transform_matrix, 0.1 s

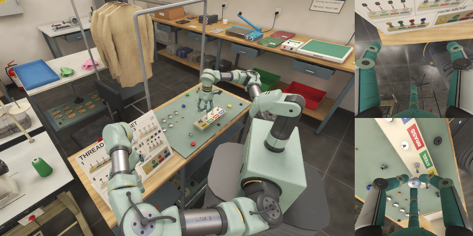R 370 -421 915, 1 0 -100, -9 100 0, 26, tips 0 -21 146, 19 11 146, -18 10 146. L 516 213 1006, 0 0 -100, 0 -100 0, 142, tips 0 82 147, 71 -41 147, -71 -41 147. Base. Camera 181 517 1664, 29 -70 -66, -93 -36 -3
right matrix: -0.995 -0.094 0.011 0.370 -0.094 0.996 0.001 -0.421 -0.011 0.000 -1.000 0.915; gripper: 0.026; thumb: 0.000 -0.021 0.146; index: 0.019 0.011 0.146; middle: -0.018 0.010 0.146
left matrix: 1.000 0.001 -0.002 0.516 0.001 -1.000 0.001 0.213 -0.002 -0.001 -1.000 1.006; gripper: 0.142; thumb: 0.000 0.082 0.147; index: 0.071 -0.041 0.147; middle: -0.071 -0.041 0.147
base: 0.000 0.000 0.000

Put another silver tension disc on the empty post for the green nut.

right matrix: -0.996 -0.088 0.000 0.353 -0.088 0.996 0.003 -0.423 -0.001 0.003 -1.000 0.900; gripper: 0.012; thumb: 0.000 -0.017 0.144; index: 0.013 0.008 0.144; middle: -0.012 0.007 0.143
left matrix: 1.000 0.001 -0.002 0.516 0.001 -1.000 0.000 0.213 -0.002 0.000 -1.000 1.006
